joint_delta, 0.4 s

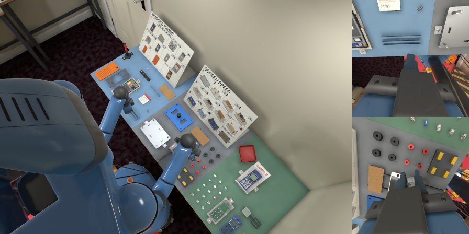R joints -22 4 107 -13 -109 81, 475 -116 89, 10 -19 -98, -89 -46 0, 23. L joints 28 -12 125 1 -112 -40, 341 341 91, 0 0 -100, -22 -98 0, 0. Torso joints 747. Base. Camera 187 -316 1407, 25 31 -92, 79 -62 0

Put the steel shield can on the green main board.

R374556431510449818499 L501501500500499499500 B500500500
